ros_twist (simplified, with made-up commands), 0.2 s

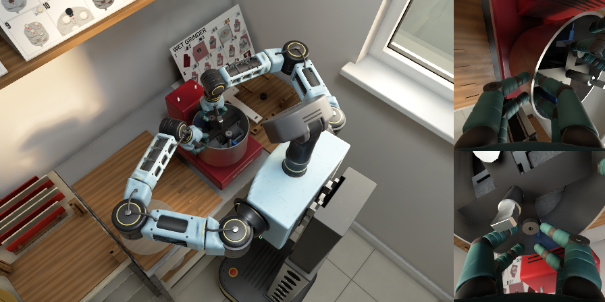R 475 -136 221, 16 -10 -98, 53 85 0, 31, tips 19 -23 131, 19 24 131, -19 16 129, -19 -16 129. L 421 -11 212, -4 -46 -88, -8 -88 47, 0, tips 19 8 131, 19 -6 130, -19 -7 130, -19 7 130. Base. Camera -91 482 1311, 32 -41 -85, -78 -63 1

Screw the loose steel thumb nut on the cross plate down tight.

right_twist: {linear: {x: 0.004, y: 0.032, z: -0.003}, angular: {x: 0.01, y: -0.01, z: 1.91}}
right_gripper: {position: 0.030}
right_thumb: {thumb_x: 0.000, thumb_y: 0.000, thumb_z: 0.000}
right_index: {index_x: 0.000, index_y: -0.012, index_z: -0.002}
right_middle: {middle_x: 0.000, middle_y: 0.007, middle_z: 0.001}
right_ring: {ring_x: 0.000, ring_y: -0.007, ring_z: 0.001}
left_twist: {linear: {x: 0.000, y: 0.000, z: 0.000}, angular: {x: 0.00, y: 0.00, z: 0.00}}
left_gripper: {position: 0.000}
left_thumb: {thumb_x: 0.000, thumb_y: 0.000, thumb_z: 0.000}
left_index: {index_x: 0.000, index_y: 0.000, index_z: 0.000}
left_middle: {middle_x: 0.000, middle_y: 0.000, middle_z: 0.000}
left_ring: {ring_x: 0.000, ring_y: 0.000, ring_z: 0.000}
cmd_vel: {linear: {x: 0.000, y: 0.000}, angular: {z: 0.00}}
